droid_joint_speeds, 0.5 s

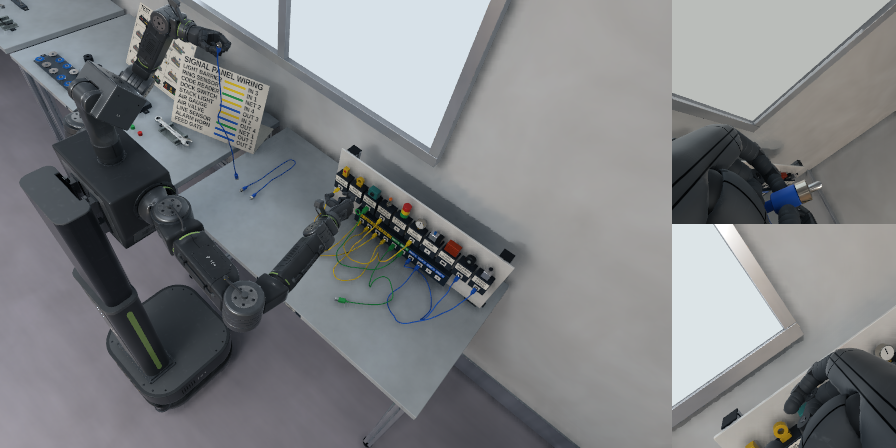R joints 92 102 -98 113 129 -8 38, 507 -402 390, 56 79 -26, 82 -57 0, 14, tips 14 21 90, 14 58 92, 5 36 63, -9 34 55, -18 33 50. L joints 76 33 -23 106 101 -68 92, 448 48 659, -35 -93 -5, -92 34 17, 3, tips 15 -29 90, 15 -51 91, 6 -38 53, -8 -36 46, -18 -36 42. Torso joints 801. Base. Camera -231 -891 1390, 51 33 -79, 67 -74 13

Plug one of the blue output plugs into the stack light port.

[0.00, 0.00, 0.00, 0.00, 0.00, 0.00, 0.00, 0.82, 0.000, 0.000, 0.000, 0.000, 0.000, 0.000, 0.000, 0.000, 0.000, 0.000, 0.000, 0.000, 0.000, 0.000, 0.000, 0.00, 0.00, 0.00, 0.00, 0.00, 0.00, 0.00, 1.00, 0.000, 0.000, 0.000, 0.000, 0.000, 0.000, 0.000, 0.000, 0.000, 0.000, 0.000, 0.000, 0.000, 0.000, 0.000, 0.000, 0.000, 0.000, 0.000]
